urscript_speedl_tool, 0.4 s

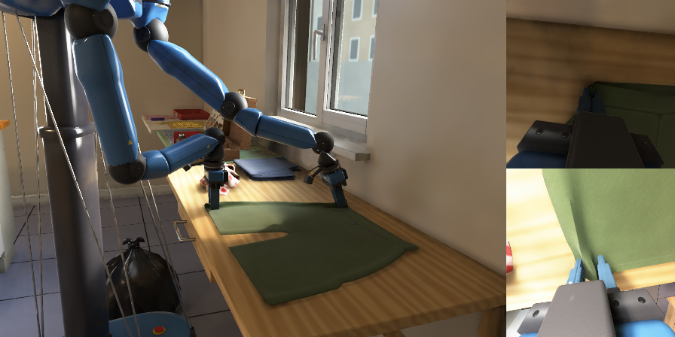R -124 449 1268, 0 100 0, 27 0 -96, 28. L 307 444 1288, 35 93 7, 22 -1 -98, 6. Base. Camera 1264, 0 25 97, 100 -2 0

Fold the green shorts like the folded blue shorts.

speedl(in_tool([0.000, 0.008, 0.000, 0.00, 0.00, 0.00]), a=5) # right
rq_move(200) # right
speedl(in_tool([0.000, 0.000, 0.000, 0.00, 0.00, 0.00]), a=5) # left
rq_move(238) # left
set_base([0.000, 0.000, 0.000])
